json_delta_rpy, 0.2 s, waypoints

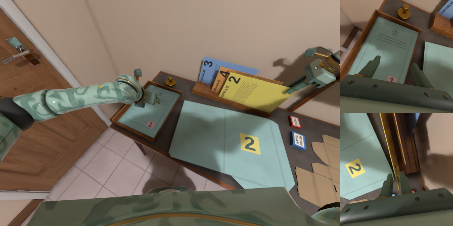R 516 -577 212, 13 22 -97, 86 -51 0, 19. L 533 75 158, 54 -21 -82, -34 -94 1, 81. Base. Head -3 54. Camera 151 -4 572, 58 -3 -81, -5 -100 0

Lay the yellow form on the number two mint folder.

{"right": {"position": {"x": 0.5, "y": -0.2, "z": -0.7}, "grip": 0.00}, "head": {"pan": -0.2, "tilt": -0.1}}
